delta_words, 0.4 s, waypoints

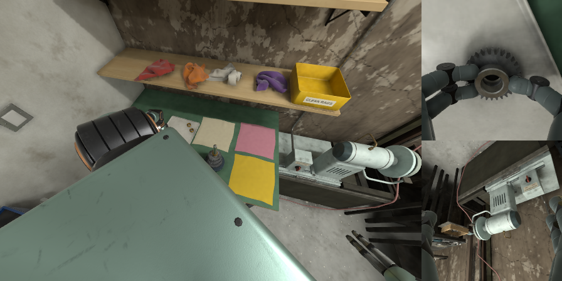R 491 528 -73, 42 82 38, -66 -1 75, 126, tips 0 -75 146, 12 74 147, -12 74 147. L -315 835 555, 1 100 0, -55 0 83, 29, tips 0 25 128, 12 -21 129, -12 -21 130. Base. Head 49 57. Camera 1629, 0 84 54, 100 0 0

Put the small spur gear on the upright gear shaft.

R right 0t500500500i500500500m500500500 L up 2 away 1 tipaway 0 close 15t500493498i500506499m500506499 B500500500 E499500
